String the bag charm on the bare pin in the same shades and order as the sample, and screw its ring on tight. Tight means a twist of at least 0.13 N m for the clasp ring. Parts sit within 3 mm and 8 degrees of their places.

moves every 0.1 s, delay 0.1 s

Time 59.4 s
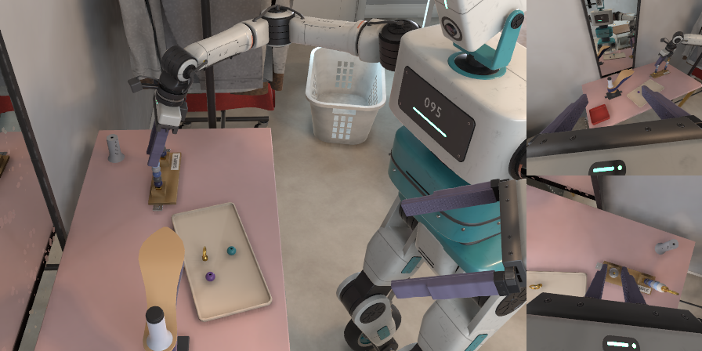C541 R434718513468594493478500597033e509657571 L548636375416548524524495597128e644668350

R501483499500499500497e500492501
R503474496500496500500e498488499
R506472492500493499500
R509483486501489497500
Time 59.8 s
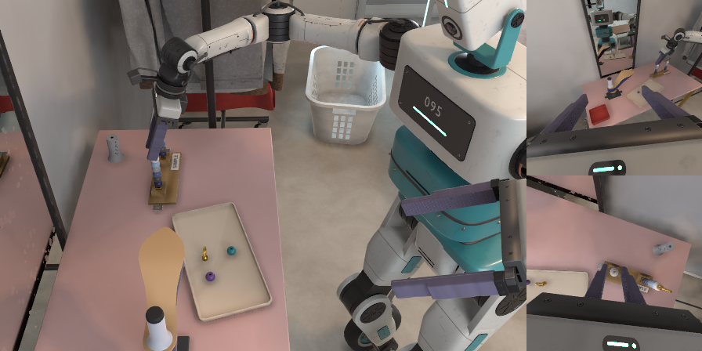C541 R435711512468594492475500597031e509654571 L548636375416548524524495597128e644668350

R512498481501485497500
R512506480501483497500
R513508480502482497500
R513508480502482497500
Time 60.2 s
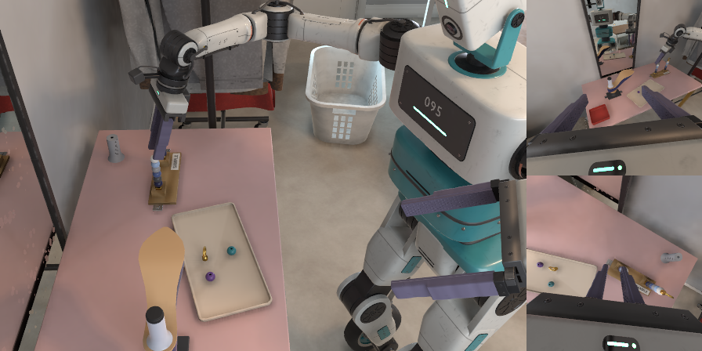C541 R439708505474596487455500589030e507654568 L548636375416548524524495597128e643668350

R514509480502483497500
R513508481502483497500
R513508481502483497500
R513508482502483497500
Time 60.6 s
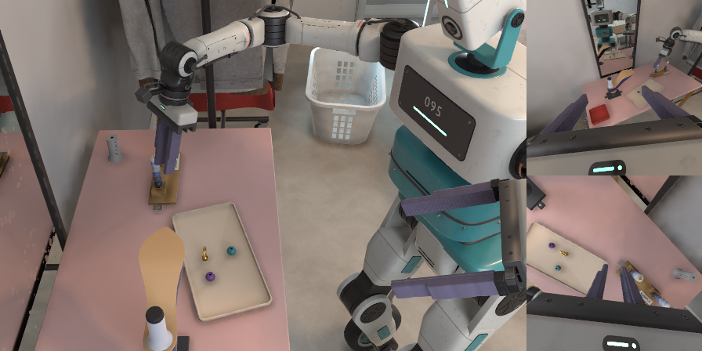C541 R445711496482597484433499574030e505655564 L548636375416548524524495597128e644668350

R514508481503483497500
R513507481503483498500
R512507481503483498500
R513508482503483498500
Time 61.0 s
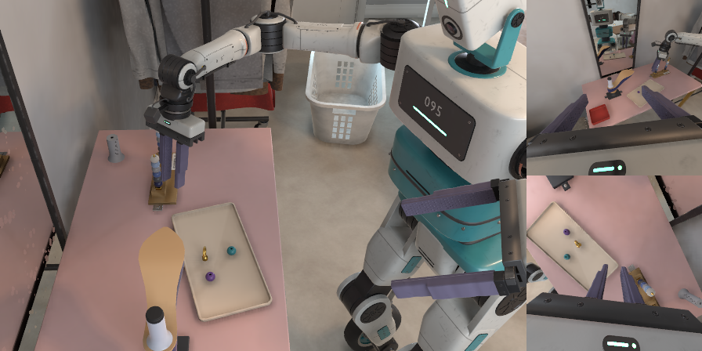C541 R451714488490598485416500554030e503656558 L548636375416548524524495597128e644668350

R513508482503483499500
R513508482503483499500
R512507482503483499500
R512507482503483499500
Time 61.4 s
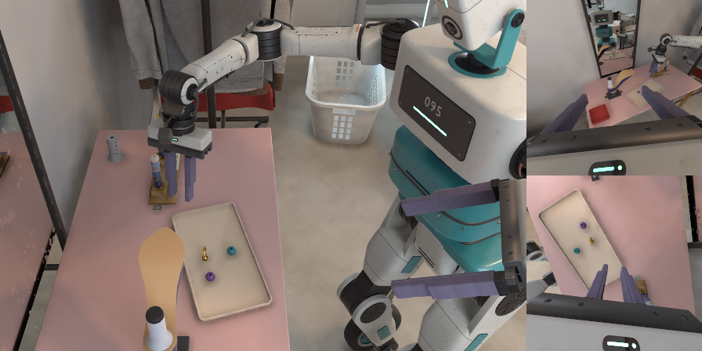C541 R457718480496599488405499530030e501657551 L548636375416548524524495597128e644668350

R512507482503482499500
R512507481503482499500
R512507481503483500500
R512507482503483501500
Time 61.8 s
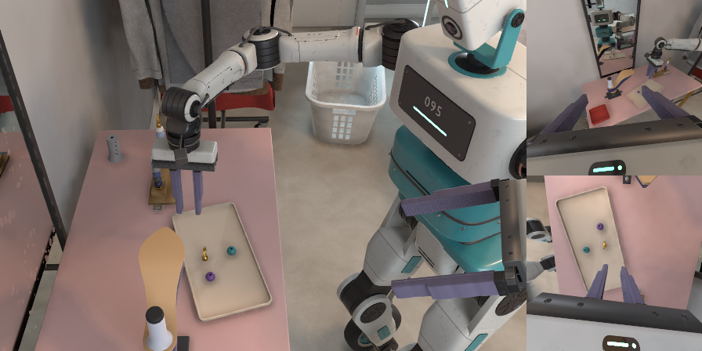C541 R462721472500600492400500503030e500658542 L548636375416548524524495597128e644668350

R512508483504483501500
R512509483504483500500
R511510482503484500500
R508521487502488501500
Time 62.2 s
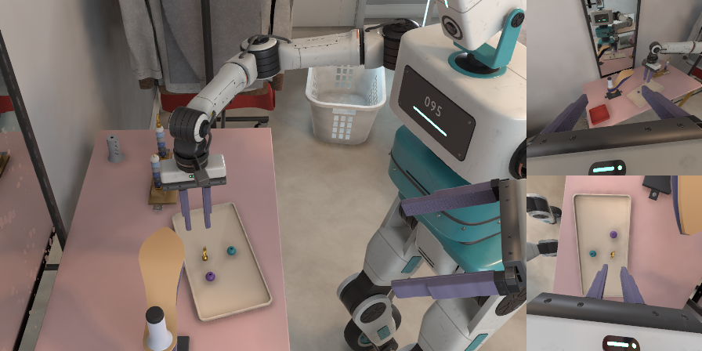C541 R468725464501600498403500477030e499659533 L548636375416548524524495597128e644668350

R505531491501492501500
R502532496501496500500
R500527499500499500500
R500519500
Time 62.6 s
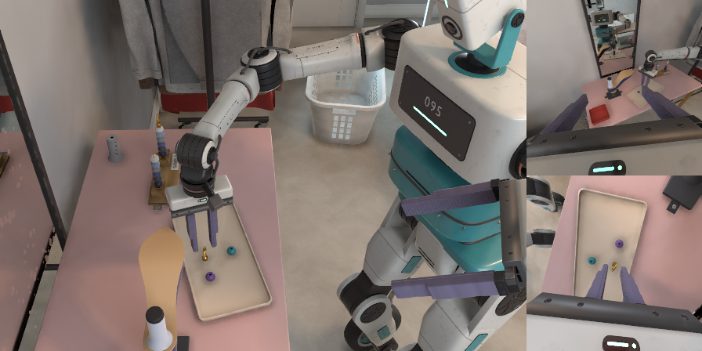C541 R470736460500600501407500464030e500663528 L548636375416548524524495597128e644668350

R500512500
R500506500
hold
hold
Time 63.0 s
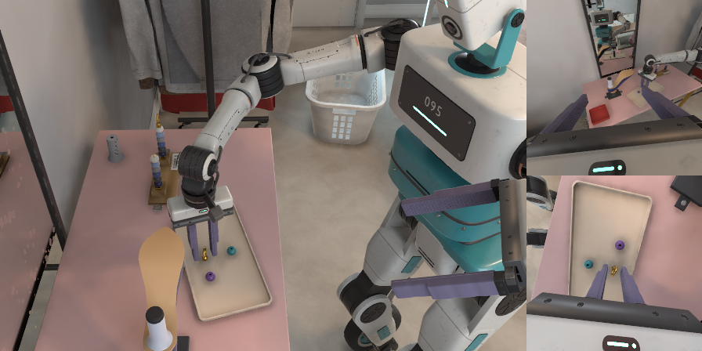C541 R470742459500600500407500464030e501666528 L548636375416548524524495597128e644668350

R500500500
hold
hold
R500500500500500500470
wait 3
